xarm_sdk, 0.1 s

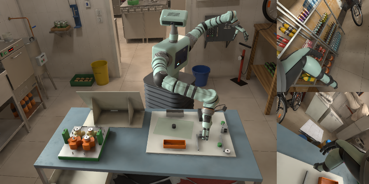R 542 -530 146, -1 1 -100, 22 -98 -1, 38, tips 13 14 105, 20 65 106, 5 65 105. L 360 471 329, 0 0 -100, -100 0 0, 81, tips 13 10 103, 18 -89 104, 3 -89 105. Base. Camera 873 -1408 1003, -57 63 -53, 78 62 -9
right.set_servo_cartesian([541.5, -530.1, 146.3, -179.6, 0.3, 12.5])
right.set_gripper_position(403)
right.move_thumb(12.7, 14.1, 104.6)
right.move_index(20.3, 64.8, 105.6)
right.move_middle(5.3, 64.9, 105.3)
left.set_servo_cartesian([360.1, 471.4, 329.4, -179.8, -0.1, -90.0])
left.set_gripper_position(850)
left.move_thumb(12.7, 10.3, 103.3)
left.move_index(17.8, -89.0, 104.3)
left.move_middle(3.4, -89.5, 105.3)
base.move(0.0, 0.0, 0.0)

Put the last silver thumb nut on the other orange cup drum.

right.set_servo_cartesian([573.7, -506.2, 129.3, -180.0, -0.1, 21.5])
right.set_gripper_position(405)
right.move_thumb(12.5, 14.4, 104.6)
right.move_index(20.7, 64.1, 105.1)
right.move_middle(5.0, 64.3, 105.2)
left.set_servo_cartesian([359.8, 471.2, 329.6, -179.8, -0.1, -90.0])
left.move_thumb(12.7, 10.2, 103.3)
